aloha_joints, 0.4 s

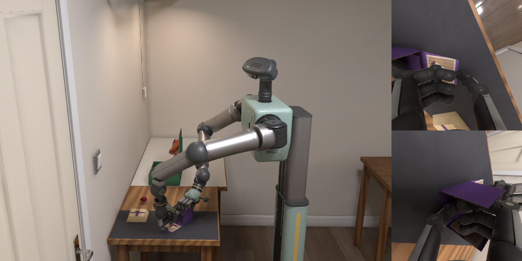R joints 50 40 -103 112 -4 -39 67, 448 2 18, 47 50 -73, 50 53 69, 0, tips 0 3 144, 23 11 108, 0 12 109, -23 11 108. L joints 86 17 -124 73 -51 18 17, 543 104 20, -15 -16 -98, 67 71 -21, 0, tips 0 4 147, 23 -11 108, 0 -11 108, -23 -11 108. Torso joints 832. Base. Camera 569 1810 1073, -9 -95 -31, -99 10 0
[1.497, 0.297, -2.170, 1.276, -0.891, 0.307, 0.288, 0.00, 0.000, 0.004, 0.147, 0.023, -0.011, 0.108, 0.000, -0.011, 0.108, -0.023, -0.011, 0.108, 0.868, 0.704, -1.790, 1.951, -0.061, -0.689, 1.166, 0.00, 0.000, 0.003, 0.144, 0.023, 0.011, 0.108, 0.000, 0.012, 0.109, -0.023, 0.011, 0.108, 0.832, 0.000, 0.000, 0.000]

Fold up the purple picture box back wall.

[1.544, 0.321, -2.138, 1.360, -0.932, 0.294, 0.328, 0.00, 0.000, 0.003, 0.147, 0.023, -0.011, 0.109, 0.000, -0.012, 0.108, -0.023, -0.011, 0.109, 0.860, 0.700, -1.798, 1.936, -0.033, -0.681, 1.144, 0.02, 0.000, -0.009, 0.148, 0.023, 0.011, 0.109, 0.000, 0.012, 0.109, -0.023, 0.011, 0.109, 0.832, 0.000, 0.000, 0.000]
